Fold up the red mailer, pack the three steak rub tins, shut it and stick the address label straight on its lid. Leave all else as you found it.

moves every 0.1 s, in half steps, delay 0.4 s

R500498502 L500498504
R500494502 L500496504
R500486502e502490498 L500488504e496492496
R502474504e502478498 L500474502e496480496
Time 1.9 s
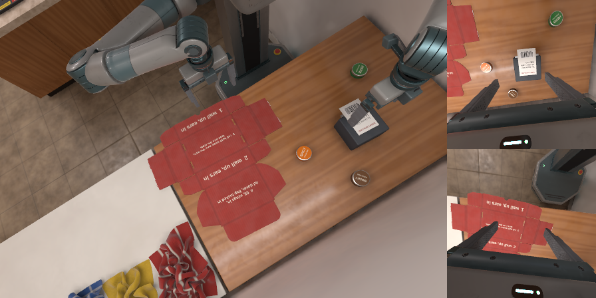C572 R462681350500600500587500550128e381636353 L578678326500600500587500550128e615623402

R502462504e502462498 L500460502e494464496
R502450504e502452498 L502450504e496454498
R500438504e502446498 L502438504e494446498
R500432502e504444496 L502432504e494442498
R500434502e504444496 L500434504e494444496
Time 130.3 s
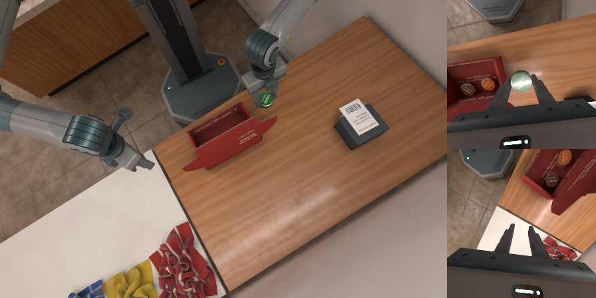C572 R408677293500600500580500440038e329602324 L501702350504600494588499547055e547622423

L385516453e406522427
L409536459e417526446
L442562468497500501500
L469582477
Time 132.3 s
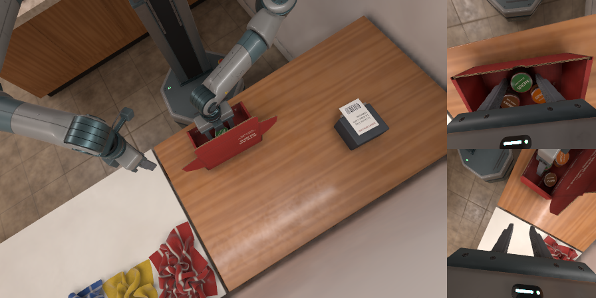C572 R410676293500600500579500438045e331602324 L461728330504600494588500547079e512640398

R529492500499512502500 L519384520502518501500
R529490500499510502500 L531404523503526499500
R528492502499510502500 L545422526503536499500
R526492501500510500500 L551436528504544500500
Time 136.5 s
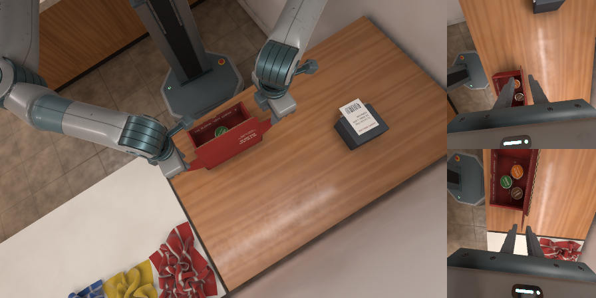C572 R441675291498600502547503412024e363602322 L506675325498600503547503412037e536602403

Le494506495
hold
hold
hold
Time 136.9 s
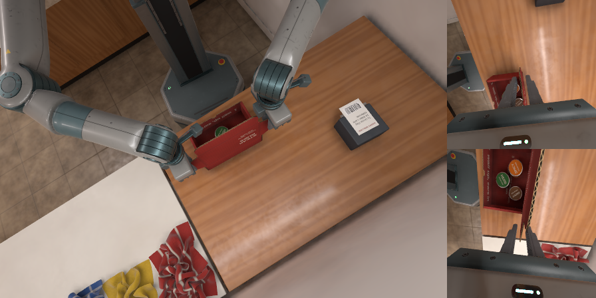C572 R442687291498600503547503412024e365609323 L505687324499600503547503412025e534608403

hold
hold
hold
hold
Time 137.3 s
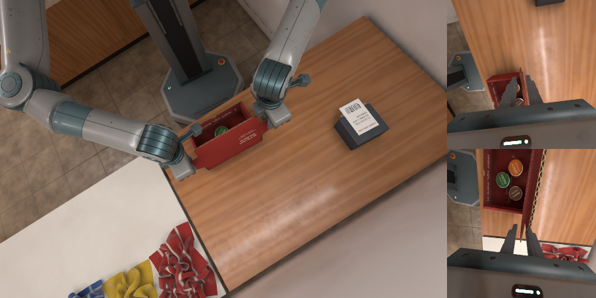C572 R442687291498600502547503412024e365609323 L505687325499600503547503412025e534609403

R497498507500516500497 L497498507500486500497
R495498511500532500496 L493498510498470499496
R493498514500544500497 L491498514498458499500
R494496517497548501500 L489496515499452497497
R494496517497548501497 L489496515501452498500
R496496518497548501500 L487498514501450498497e498500499
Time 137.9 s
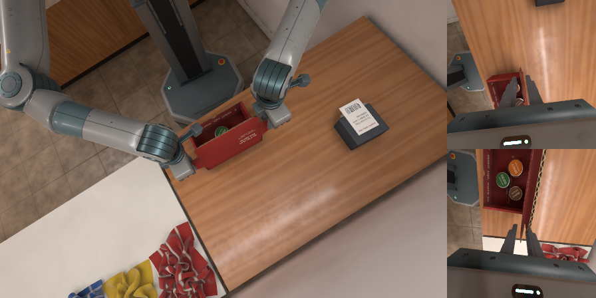C572 R442687291498600502546503411021e365609323 L505687325499600503549503413023e534609403

R496498518500548500497 L488498512500450500500
R498498519500548500500 L488498512500452500497
R500498518500550500497 L486498511500452500500
R502498519500550500500 L484498510501452498497
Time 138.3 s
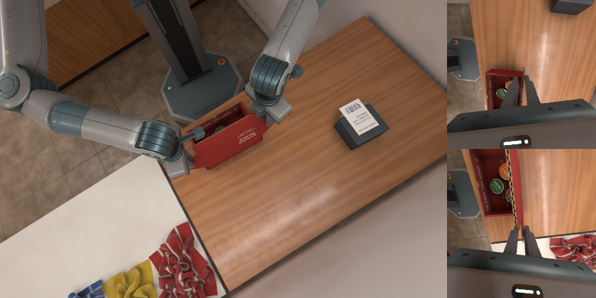C572 R441687294499600502522502402015e363610323 L503687327499600502569502427018e536610404

R502498519500550500497 L482498509501452498500
R504498520500548500500 L483498508500450500497
R503498517500548500497 L484498506498450499500
R503498517499548502500 L486498507498450499500
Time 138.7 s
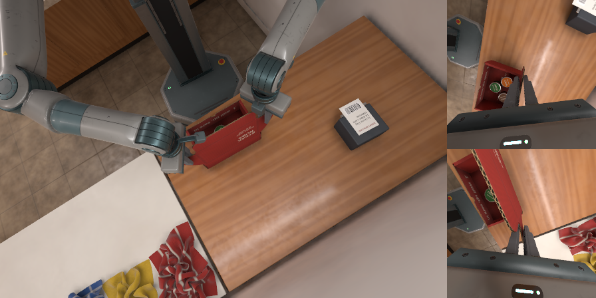C572 R441687296499600502495502400010e361610323 L502687328499600501586501449012e536610405

R502498514497550501500 L486498507499450497500
R504498515497550501500 L485498504500450500500e493500492
R506498516500550500500 L485498504500450500500e491504491
R507498514500550500500 L484498501500452500500e491502491
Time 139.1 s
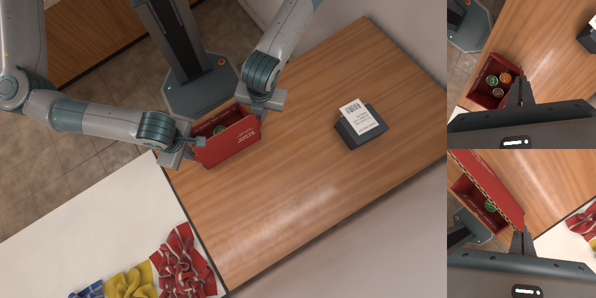C572 R442687299499600502468501405002e361611323 L499687329499600501597501474005e536611405

R508498515500550500500 L484498501501452498500
R509498513500550500500 L482498500498450499500
R509498513500550500500 L483498499498450499500
R509498513498548499500 L483498499498450499497
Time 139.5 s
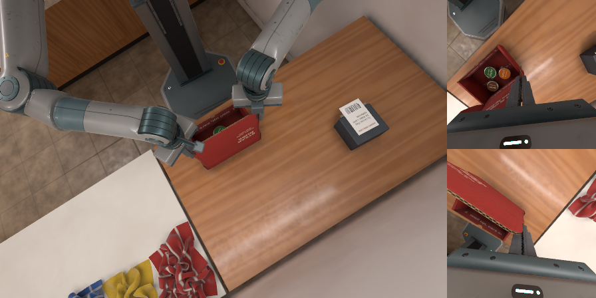C572 R442687301500600501443501418002e361612323 L497687330500600501600500502005e536611405

R509500513496546498500 L485500499496454498500
R506502516491540496500 L485502504493460497500
R499508522483528490500 L485508513482472492500
R492512527470516484500 L483514523470484484500
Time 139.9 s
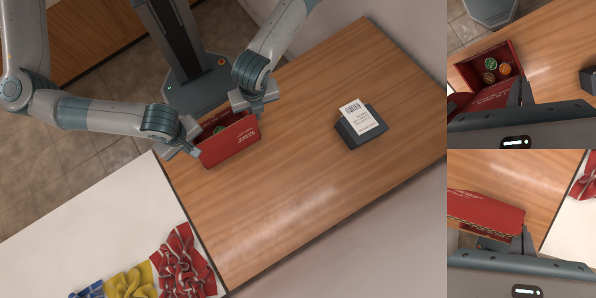C572 R444687303500600501422501437002e361613324 L494687329500600500596500529004e535612404

R485518533464506479500 L481518531463494480508
R483522536459502479500e436524505 L481524535459498479500
R481526535459500479500 L481528535459500479500
R483532536459500479500 L481534535459500479500e512536530
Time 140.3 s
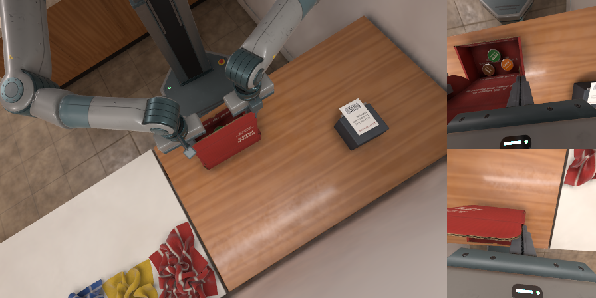C572 R445687305502600496410500457002e360615324 L492687329502600496586500551002e535614405

R480544542461498480500 L479546541461502480500
R479554545466498482500 L477558544466502482500
R482548538478498490500 L480550537477502487500
R492532523489500495508 L487534523489500495508
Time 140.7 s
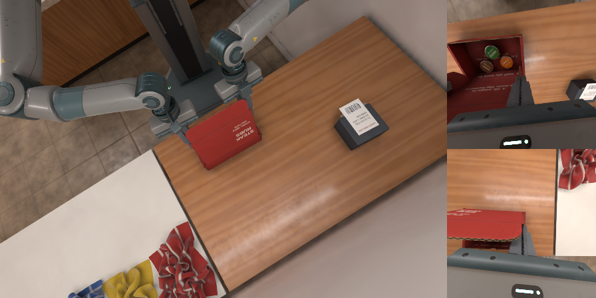C572 R443690310514595474409502459002e349618324 L489690334515595474585501553003e539618411

hold
hold
L499504502503500499500
hold
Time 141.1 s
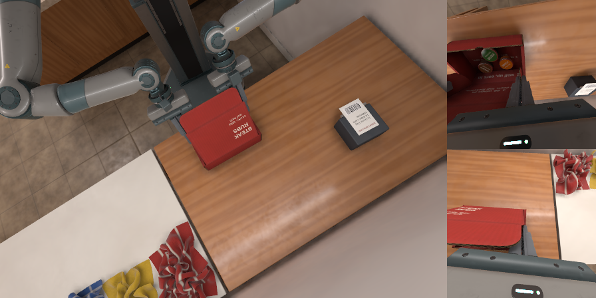C572 R439697316526585454409505458003e340628328 L486697340524585454585504552003e540626416

R502500501
hold
hold
R502500501501500503529
hold
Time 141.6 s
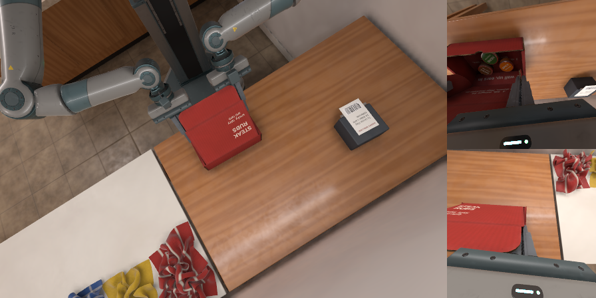C572 R439699317526584453409505458003e340629329 L485699341525584453585504552003e540628416

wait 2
R493480510502500501500
R483446527503500499500
R474424536511500496500e470458488
R472426531520500490500
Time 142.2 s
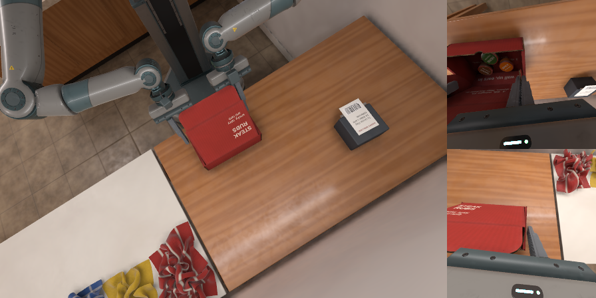C572 R439699317525585453409504458032e340629329 L485699341525584453585504552003e540628416

R473442520534500485500
R477452511540500481500
R477454507543500478500
R480454506544500477500
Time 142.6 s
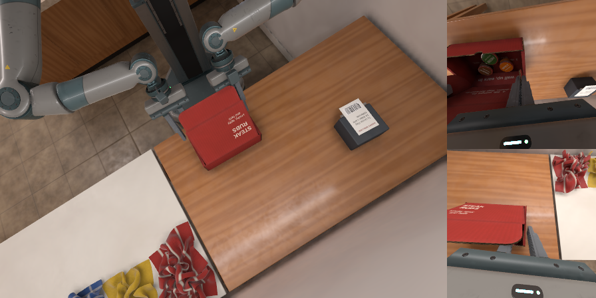C572 R437693320526585455409506458032e339627328 L485699341525585453585504552003e539628416

R479454503546500477500 L501502503
R480454504546500477500
R481456502546500477500
R485458504544500477500
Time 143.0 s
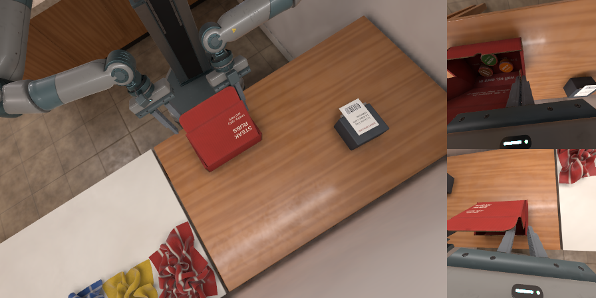C572 R433685322534590472411522461032e327620328 L485699341526585454585503553003e539628416

R487464505544500477500
R491472505544500477500e466502515
R497482507544500477500
R503492508544500477500
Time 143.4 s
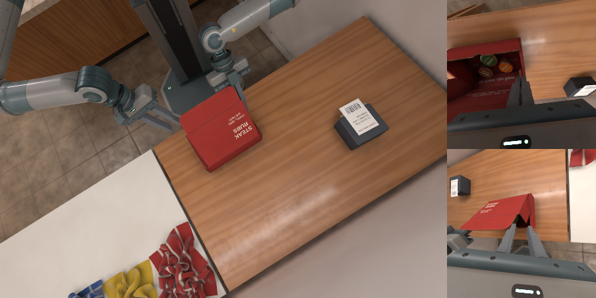C572 R430678323545589495414542469032e315616331 L485699341526585454585503553003e539628416

R507498508543500478500
R508502506543500478500
R510502507543500478500
R510502507543500478500
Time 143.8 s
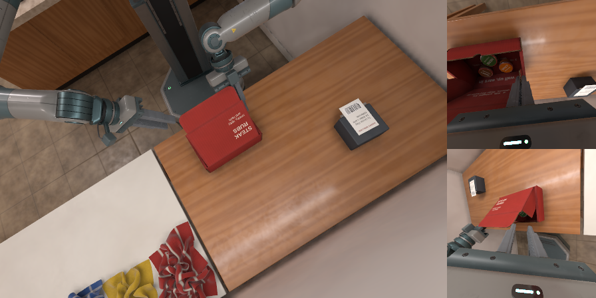C572 R428673323556581516421559482032e308616334 L485699341526585453585503553003e539628416

R510502507544500477500
R511502505544500477500
R509502504544500477500
R509500504543500478500
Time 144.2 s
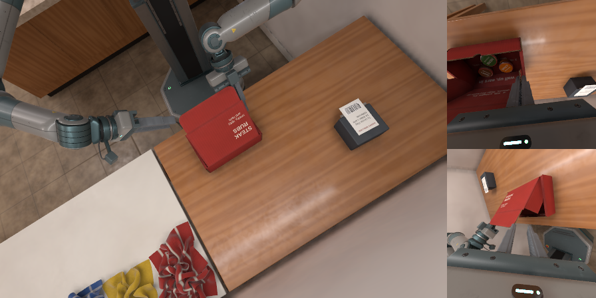C572 R429673324566567535429571498032e307622336 L485699341526585453585503553003e539628416

R507500503543500478500
R507500503543500478500
R508500502543500478500
R508500502543502478500
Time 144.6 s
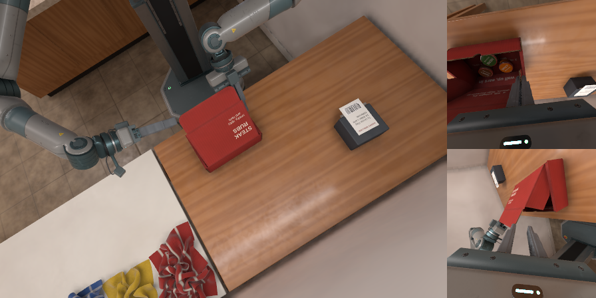C572 R430674324573547550439577517032e310631338 L485699341526585453585503553003e539628416

R506500501543502478500
R506498501544500477500
R505498498544500477500
R505500498544500477500
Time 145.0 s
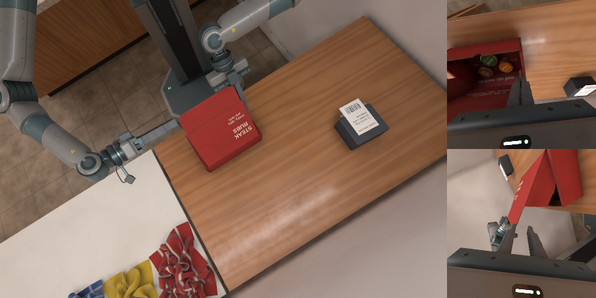C572 R431674324577524558448578536032e316640340 L485699341526585453585503553003e539628416

R505500498535500481500
R504498502523500489500
hold
hold
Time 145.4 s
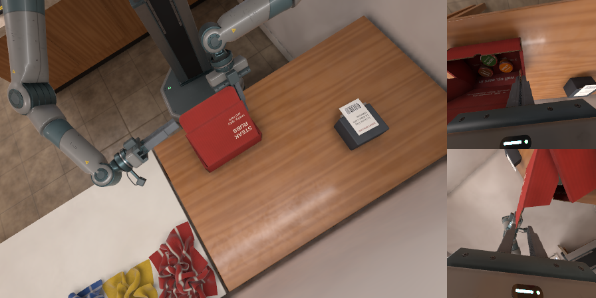C572 R432674324579499561458572555032e324650343 L485699341526585453585503553003e539628416

R499498502
hold
hold
hold
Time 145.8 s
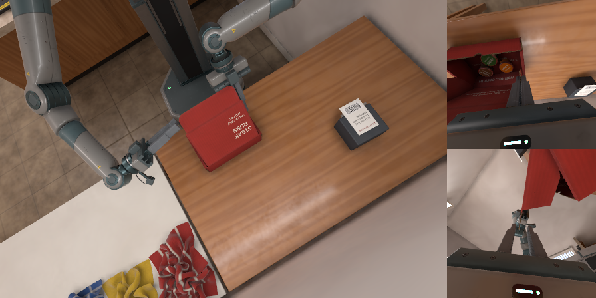C572 R433674323578483560464566566032e330655345 L485699341526585454585503553003e539628416

hold
R503498504
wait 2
R523496513
R544496523500498500500
R563496532
R568498534500496500500
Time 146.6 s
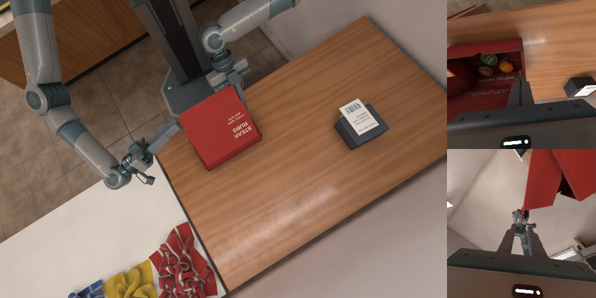C572 R433674323578483560464565567032e330655345 L485699341526585454585503552003e539628416

R568498534
R564498532
R546498524499498502500
hold
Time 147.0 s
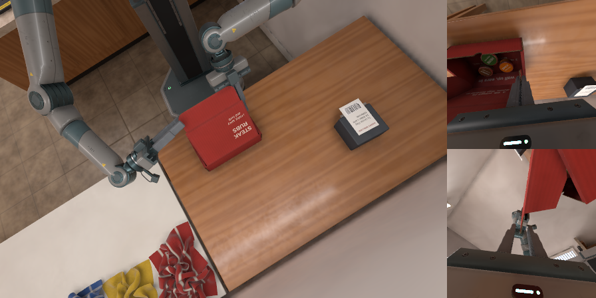C572 R438674326578483560464565566032e332656345 L485699341526585454585503552003e539628416

R508498506
hold
hold
hold
